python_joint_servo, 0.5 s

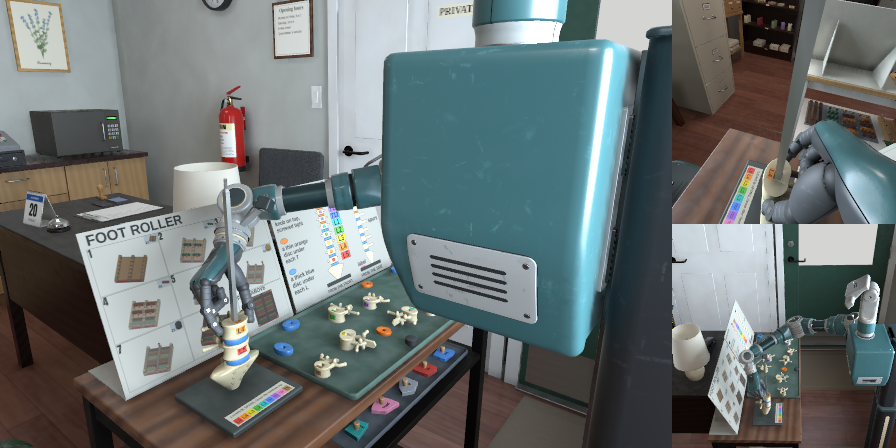R joints 67 29 -80 70 118 -76 -47, 500 -18 146, -48 3 -88, 5 100 1, 31, tips 16 14 125, 15 75 125, 7 45 63, -10 43 55, -22 42 51. Torso joints 740. Base. Camera -109 437 522, 62 -74 -27, -77 -64 -1
arm.servo_j([1.173, 0.512, -1.403, 1.216, 2.065, -1.333, -0.821])
arm.gripper.move(0.031)
arm.move_thumb(0.016, 0.014, 0.125)
arm.move_index(0.015, 0.075, 0.125)
arm.move_middle(0.007, 0.045, 0.063)
arm.move_ring(-0.010, 0.043, 0.055)
arm.move_little(-0.022, 0.042, 0.051)
torso.move(0.740)
base.move(0.000, 0.000, 0.000)

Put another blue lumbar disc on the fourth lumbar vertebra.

arm.servo_j([1.271, 0.485, -1.387, 1.068, 2.122, -1.372, -0.788])
arm.gripper.move(0.039)
arm.move_thumb(0.016, 0.009, 0.125)
arm.move_index(0.015, 0.082, 0.125)
arm.move_middle(0.007, 0.044, 0.070)
arm.move_ring(-0.010, 0.041, 0.061)
arm.move_little(-0.022, 0.040, 0.055)
